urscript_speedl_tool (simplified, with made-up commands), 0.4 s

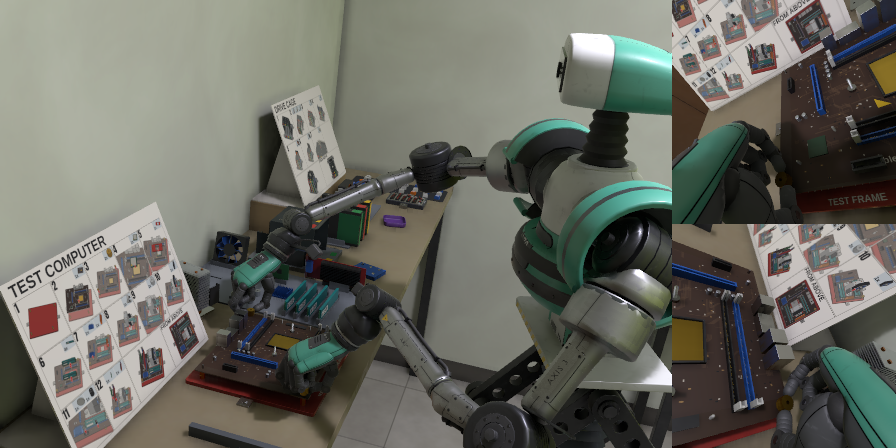R -114 715 1308, -2 100 -2, -82 -3 -58, 6, tips 14 33 106, 18 63 108, 7 44 63, -10 42 56, -22 41 51. L 12 714 1036, -3 100 0, 100 3 6, 7, tips 19 -31 106, 19 -63 109, 7 -44 68, -10 -40 60, -22 -41 52. Base. Camera 1565, 3 35 94, 100 -10 0

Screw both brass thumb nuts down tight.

right: speedl(in_tool([-0.001, 0.000, 0.000, 0.01, 0.00, 0.00]), a=5)
right: rq_move(247)
right: set_thumb([0.007, 0.006, 0.000])
right: set_index([-0.002, -0.005, 0.000])
right: set_middle([0.000, -0.001, 0.020])
right: set_ring([0.000, -0.004, 0.019])
right: set_little([0.002, -0.003, 0.016])
left: speedl(in_tool([0.000, -0.001, 0.001, -0.01, 0.01, -0.02]), a=5)
left: rq_move(244)
left: set_thumb([-0.003, -0.008, 0.000])
left: set_index([-0.001, 0.007, -0.002])
left: set_middle([0.000, 0.001, 0.012])
left: set_ring([0.000, -0.001, 0.015])
left: set_little([0.003, 0.003, 0.015])
set_base([0.000, 0.000, 0.000])
